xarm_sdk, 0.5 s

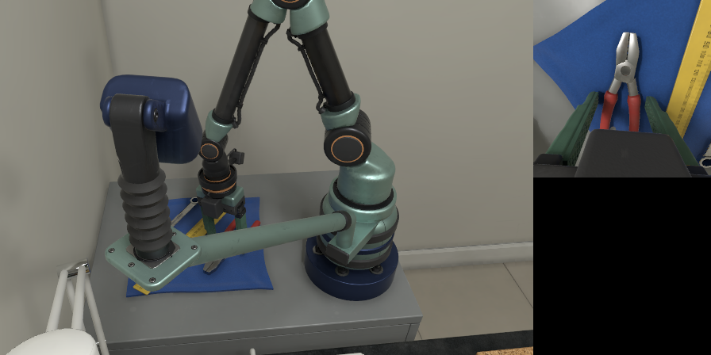R 211 120 22, -8 -4 -100, 98 19 -8, 60. Camera -267 636 728, 47 -63 -61, -79 -62 3
arm.set_servo_cartesian([210.6, 120.0, 22.0, -175.2, 1.6, 101.2])
arm.set_gripper_position(633)

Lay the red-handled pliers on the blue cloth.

arm.set_servo_cartesian([215.0, 123.6, 62.8, -177.1, 0.9, 101.2])
